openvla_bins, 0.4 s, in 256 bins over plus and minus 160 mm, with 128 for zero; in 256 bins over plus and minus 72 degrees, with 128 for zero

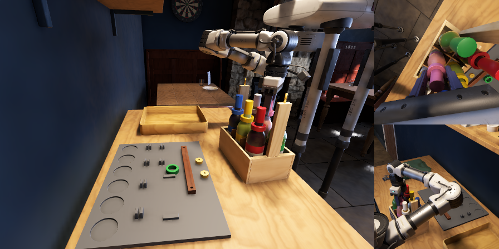R 285 -50 669, -4 91 41, -56 32 -77, 44. Base. Camera 427, 2 -92 -40

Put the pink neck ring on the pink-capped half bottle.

128 138 133 128 128 128 129 128 128 128
